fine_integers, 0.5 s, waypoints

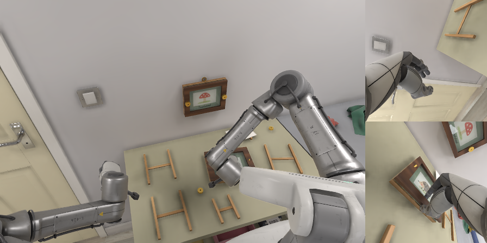R 525 -152 35, 1 -39 -92, 98 -16 8, 8, tips 16 33 133, 17 67 136, 7 49 68, -11 47 60. L 582 372 128, 27 52 -81, -95 27 -14, 34, tips 14 -26 134, 25 -75 135, 7 -76 135, -11 -43 71. Base. Camera -47 205 898, 74 -18 -65, -27 -96 -4
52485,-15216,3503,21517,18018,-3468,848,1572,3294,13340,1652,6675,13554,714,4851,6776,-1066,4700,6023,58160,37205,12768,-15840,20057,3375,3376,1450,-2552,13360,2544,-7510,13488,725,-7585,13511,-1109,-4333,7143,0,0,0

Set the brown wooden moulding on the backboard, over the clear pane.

52491,-15212,3508,21517,18007,-3457,1190,1539,2998,13360,1637,6894,13485,709,4828,6802,-1064,4627,6056,58159,37209,12760,-15840,20054,3376,3370,1441,-2552,13356,2542,-7512,13485,672,-7546,13524,-1110,-4332,7151,3,-7,-3
